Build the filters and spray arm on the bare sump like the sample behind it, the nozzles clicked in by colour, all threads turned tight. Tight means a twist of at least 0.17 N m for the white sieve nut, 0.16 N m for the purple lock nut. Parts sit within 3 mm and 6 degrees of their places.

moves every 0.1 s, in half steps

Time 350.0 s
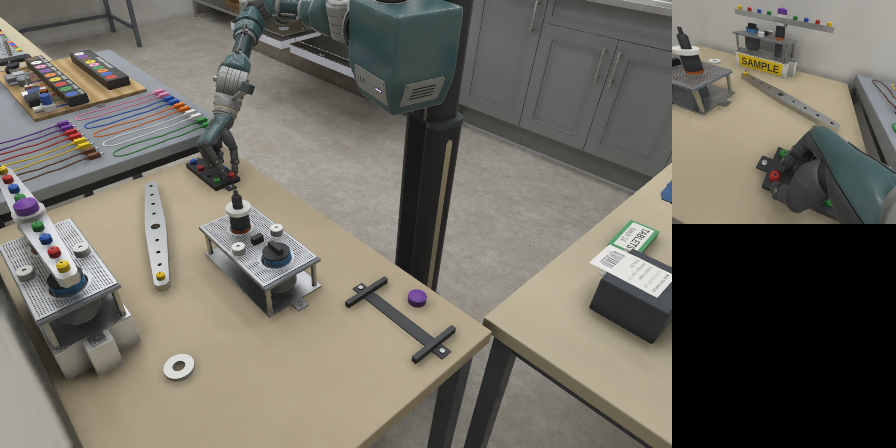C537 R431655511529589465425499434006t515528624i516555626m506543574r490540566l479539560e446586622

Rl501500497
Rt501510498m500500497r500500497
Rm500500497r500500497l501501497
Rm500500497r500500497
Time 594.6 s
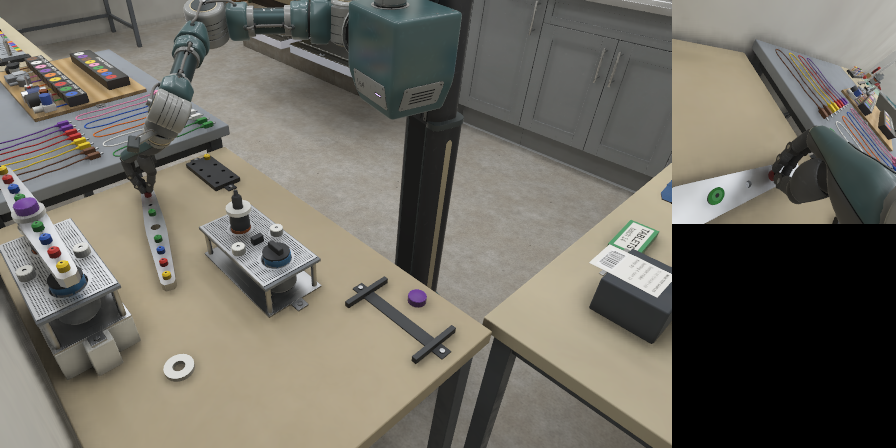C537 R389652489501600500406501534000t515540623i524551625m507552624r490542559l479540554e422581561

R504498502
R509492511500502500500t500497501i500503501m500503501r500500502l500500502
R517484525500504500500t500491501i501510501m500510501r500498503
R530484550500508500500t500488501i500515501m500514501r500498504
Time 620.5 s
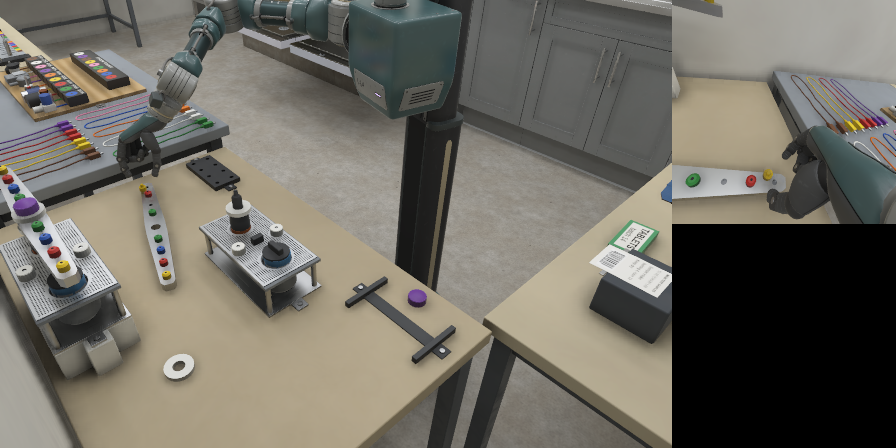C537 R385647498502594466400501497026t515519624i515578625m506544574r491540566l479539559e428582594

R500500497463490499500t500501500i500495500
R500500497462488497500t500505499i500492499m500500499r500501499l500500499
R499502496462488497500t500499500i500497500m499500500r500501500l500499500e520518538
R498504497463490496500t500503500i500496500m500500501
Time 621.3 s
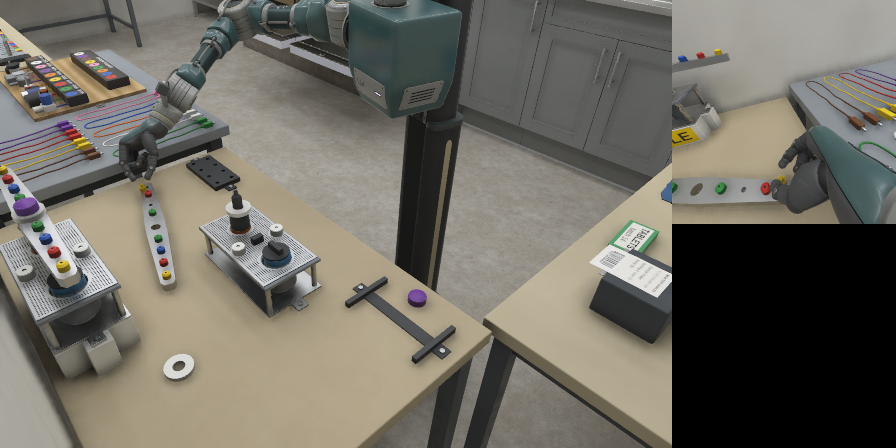C537 R384648495512571431401501484006t516531623i517561624m506543573r490541565l479539559e434590606

R502500499498500501500t499495501i498506501m500500501
hold
R503498500500500500500
hold
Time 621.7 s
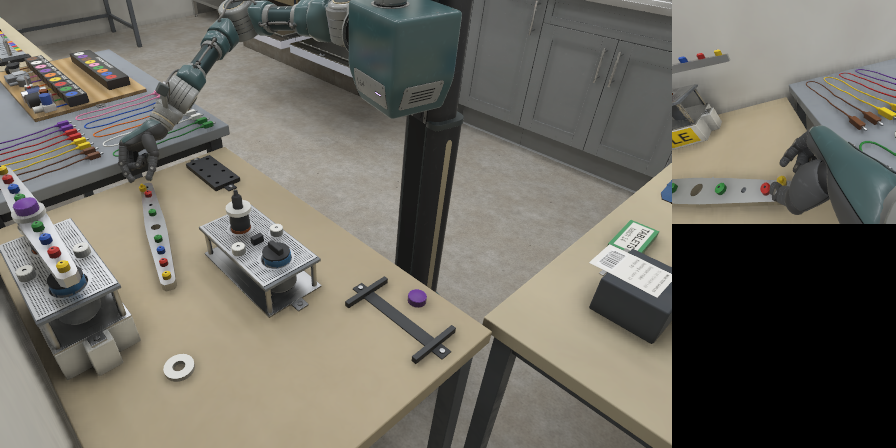C537 R384648495512571430401501484013t515526624i515566625m506543574r490541566l479540559e434590606

hold
hold
hold
R502514499
R503528498
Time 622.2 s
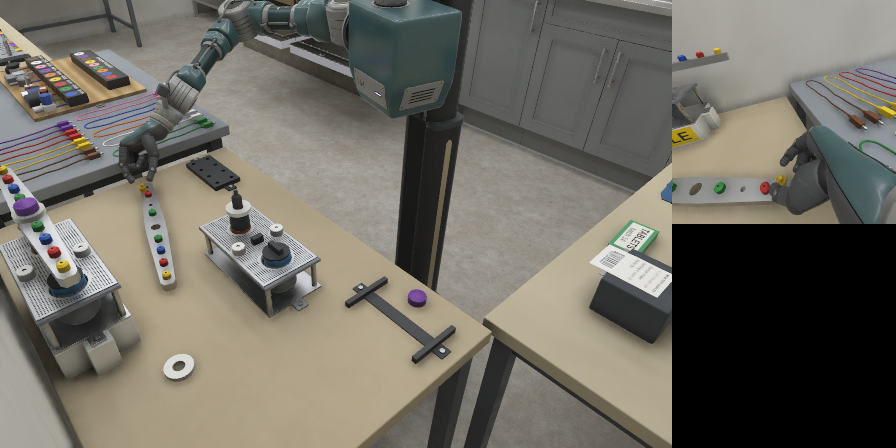C537 R384650495512571431401501484014t515526624i515567625m506543574r490541566l479540559e434591606

R503532498
R503522498
R502510499
hold
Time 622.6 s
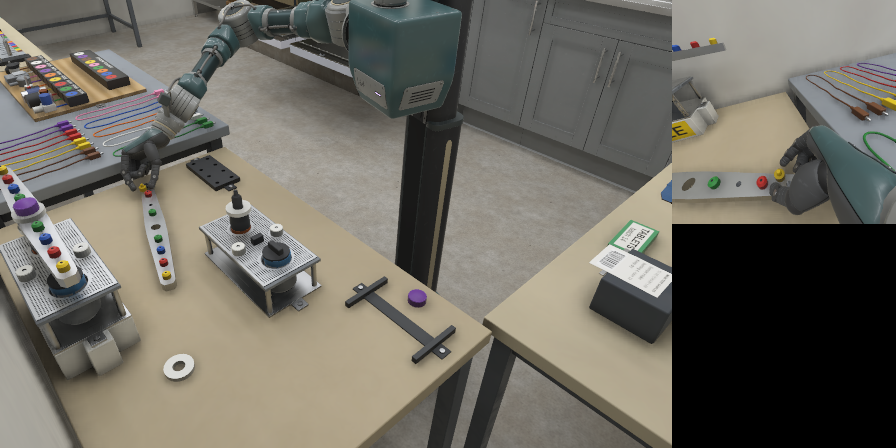C537 R384654495512571431401501484014t515526624i515567625m506543574r490541566l479540559e434594605

hold
R504500499
hold
hold
R503502500
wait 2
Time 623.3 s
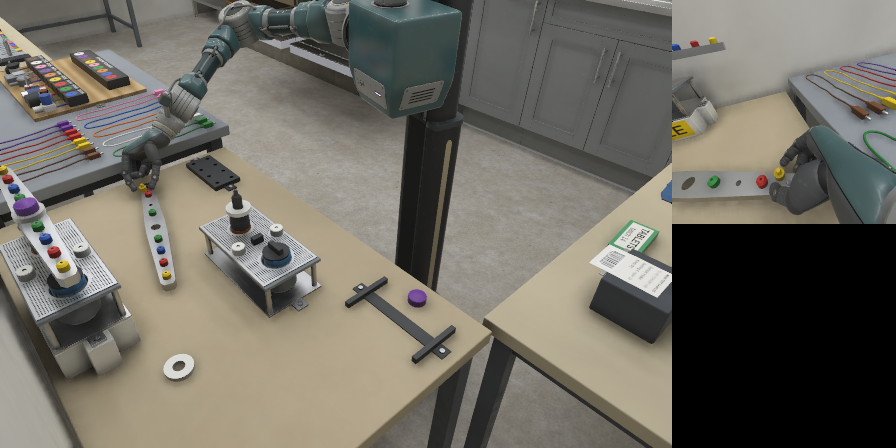C537 R384654495512571431401501484014t516526624i515567625m506543574r490541566l479540559e434594605

hold
hold
hold
R503500498t499501500
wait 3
Rt499505500i500496500
hold
hold
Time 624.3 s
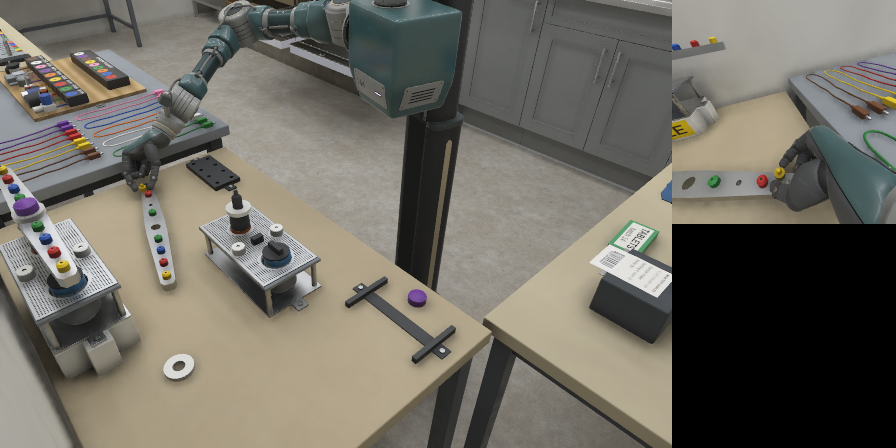C537 R384654495512571431401501484009t516530624i515564625m506543574r490541566l479540559e434594605

Rt499504500i500496500
Rt499504500i500496500
Rt499505500
Rt499505500i501495500
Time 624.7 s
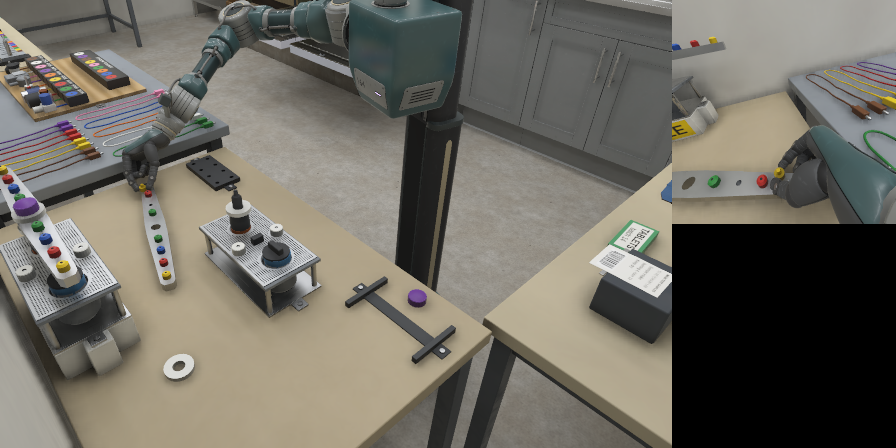C537 R384654495512571431401501484005t516532625i515561626m506543574r490541566l479540559e434594605

Rt499504499i501497499
Rt499508497i501492497m500500497r500500498l500500498
Rt499509497r500500497l501500497
Rm500500497
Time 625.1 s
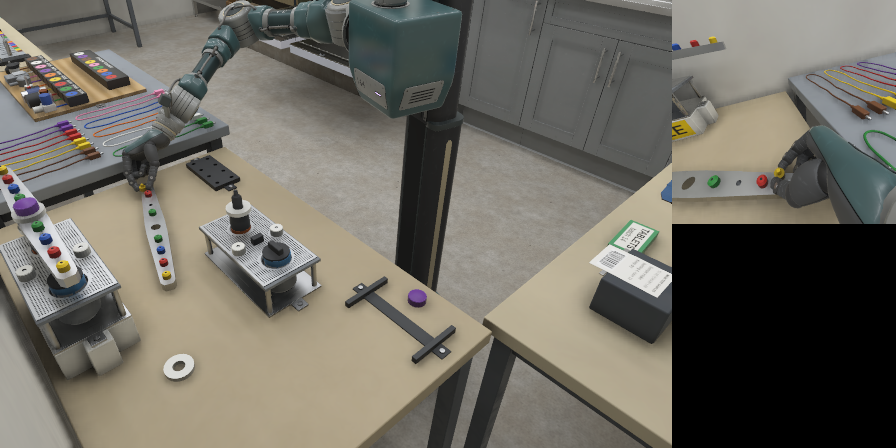C537 R384654495512571431401501484003t516533625i516559625m506544571r490541563l479540557e434594605

Rt499506498i501496499m500500497r500500497l501501498
Rm500500497r500500497l500500498
Rm500500497
Rt499505499r500501499l500500499
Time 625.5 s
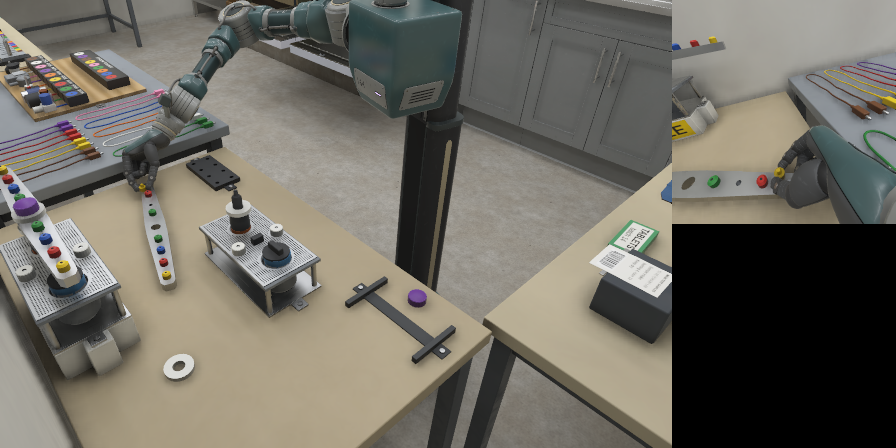C537 R384654495512571431401501484004t516533624i516560625m506544568r490540561l478540555e434594605

R503494498
R504482499
R507476499507500502500
R513480500518498503500e490464490
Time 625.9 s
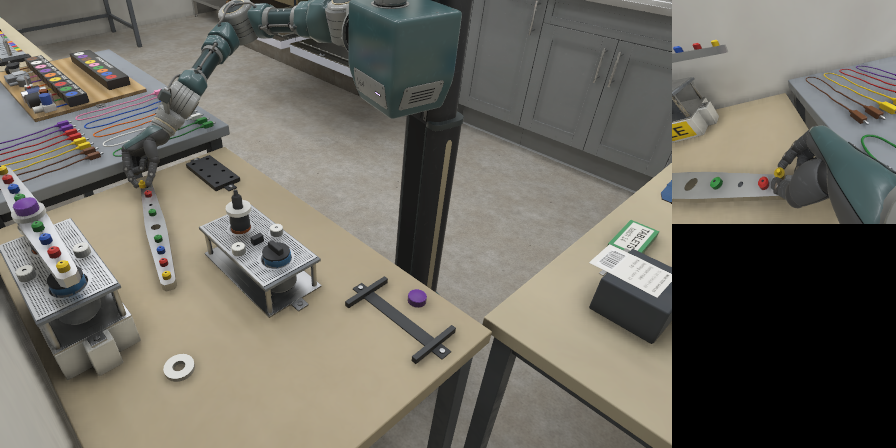C537 R385651495511573433401501484004t516533625i516560625m506544568r490541561l478540555e434593605

R519488498529496505500e485460481
R520492497536496507500
R523496497539494507500t501507498i500495499
R524496498539494507500t501506498
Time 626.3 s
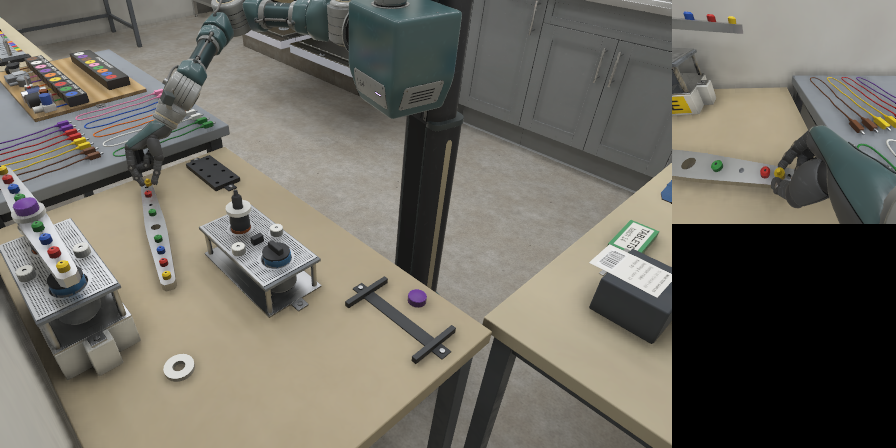C537 R388651496509588454402500481003t516533624i516560625m506544568r490541561l478540555e431586600

R526496497539496507500
R526496497537496509500
R526496497537494509500
R523498497537496509500e483470450
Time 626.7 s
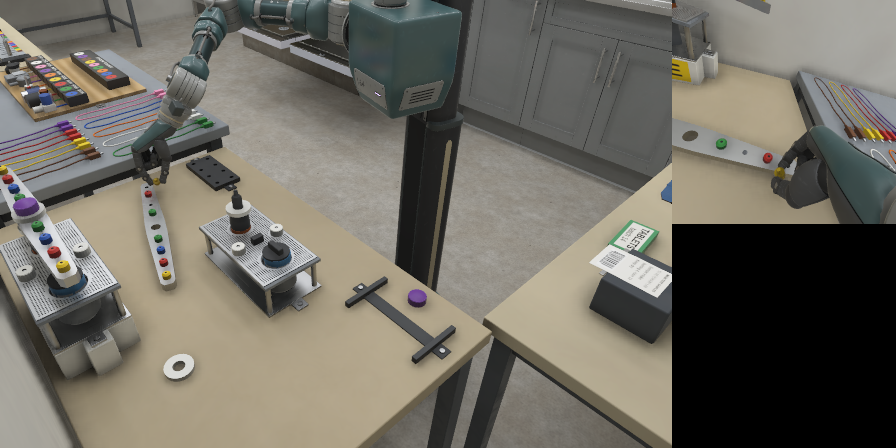C537 R393651497505598479402500478003t516534624i515560626m506544568r490541561l478540555e428581593

R523498497537496509500
R523498497537496509500
R524498498537496509500
R524498498537496509500
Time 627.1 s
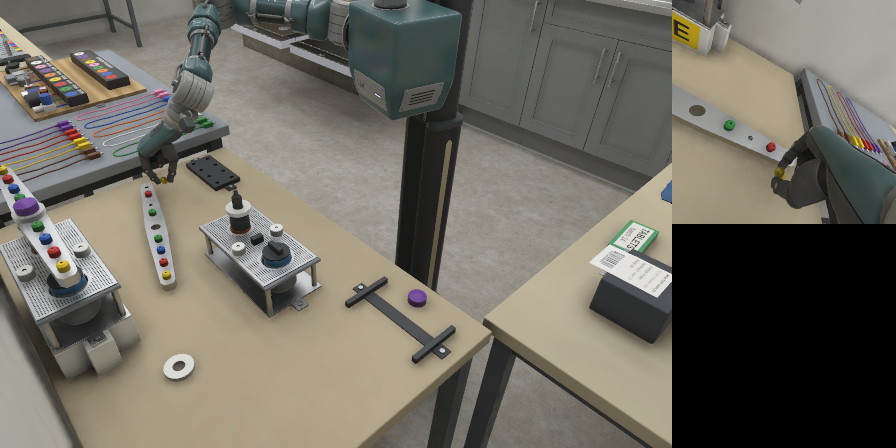C537 R397651497499600506403500475003t516534624i515560626m506544568r490541561l478540555e425576581

R526500497537494509500
R525500496539494510500
R524502498537496511500t500504499e495482430
R524504498537496511500
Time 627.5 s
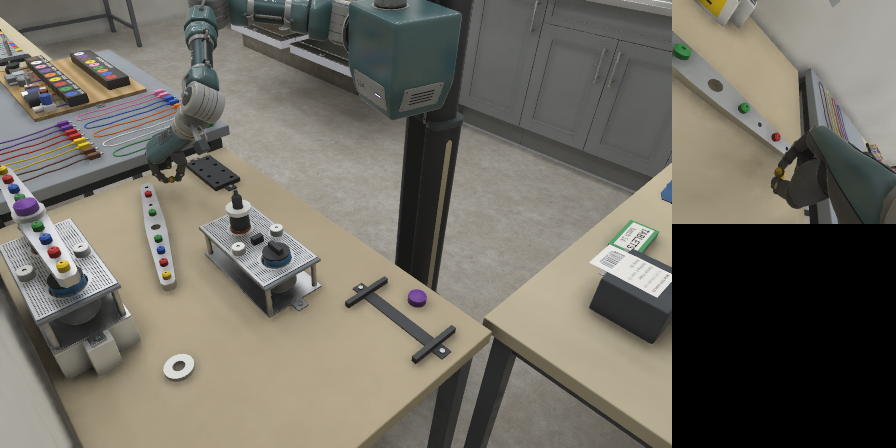C537 R402651498491594532404500472003t516534624i515560626m506544568r490541561l478540555e423572568

R524504498537496511500
R523506497537496511500
R523508497537496511500
R522512498537496511500
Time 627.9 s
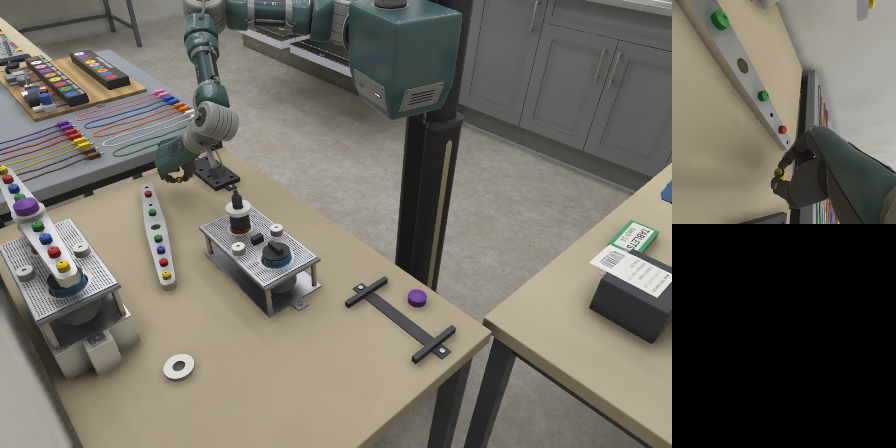C537 R406652499483582555405500470003t516533624i515560626m506544568r490541561l478540555e424572553

R519516498533496509500
R513522497527496509500
R507520499518498506500
R504510499
